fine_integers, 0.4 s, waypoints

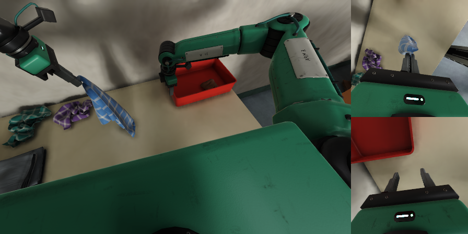R 576 -96 189, 8 1 -100, -99 -11 -8, 60. L 484 227 400, 8 -24 -97, -93 -37 1, 3. Base. Head -14 60. Camera 120 -15 681, 48 -12 -87, -25 -97 0
57568,-9560,18947,-22937,20556,-895,6008,48406,22684,39997,24602,-16730,3015,252,0,0,0,-2485,10490

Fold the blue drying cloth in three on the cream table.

57563,-9561,19153,-22941,20558,-898,6008,48361,22703,40200,24597,-16735,3018,438,15,-16,5,-2481,10490
